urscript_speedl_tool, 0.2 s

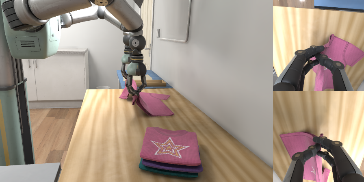R 5 277 975, 0 100 0, -99 0 -13, 0, tips 0 -3 142, 23 -5 140, 0 14 147, -23 -1 142. L -46 277 1353, 0 100 0, 99 0 13, 0, tips 0 0 141, 23 6 140, 0 -15 148, -23 -2 144. Base. Camera 398, 1 27 96, 100 -3 0

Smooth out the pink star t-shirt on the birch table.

speedl(in_tool([0.001, -0.054, -0.072, 0.00, 0.00, 0.00]), a=5) # right
rq_move(254) # right
set_thumb([0.000, 0.000, 0.000]) # right
set_index([0.000, 0.000, 0.000]) # right
set_middle([0.000, 0.000, 0.000]) # right
set_ring([0.000, 0.000, 0.000]) # right
speedl(in_tool([-0.004, 0.055, -0.073, 0.00, 0.00, 0.00]), a=5) # left
rq_move(255) # left
set_thumb([0.000, 0.000, 0.000]) # left
set_index([0.000, 0.000, 0.000]) # left
set_middle([0.000, 0.000, 0.000]) # left
set_ring([0.000, 0.000, 0.000]) # left
set_base([0.000, 0.000, 0.00])
